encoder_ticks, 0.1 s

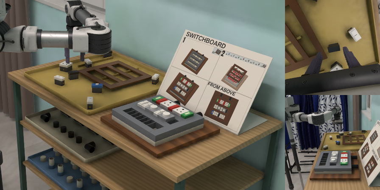R joints 49 90 -86 119 92 -93 -5, 657 81 100, 0 0 -100, -97 25 0, 57. Torso joints 642. Base. Camera -545 -1455 818, 67 62 -41, 70 -71 5
2601,3068,1064,3404,3090,987,1993,57,642,0,0,2048

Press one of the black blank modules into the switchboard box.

2580,3050,1039,3398,3061,1001,2013,57,642,0,0,2048
